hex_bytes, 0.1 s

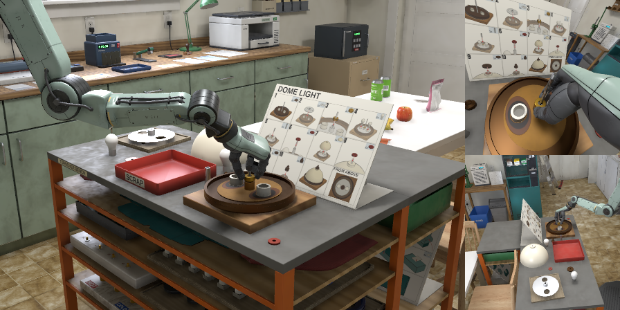R 42 516 1391, -3 94 34, 100 0 10, 12, tips 20 34 148, 21 76 150, 8 54 75, -13 51 67. Base. Camera 606, 0 31 95, 100 1 0

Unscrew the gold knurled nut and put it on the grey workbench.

7FA80480087F7E86A9FFF800800800800800800800800800800800800800800800
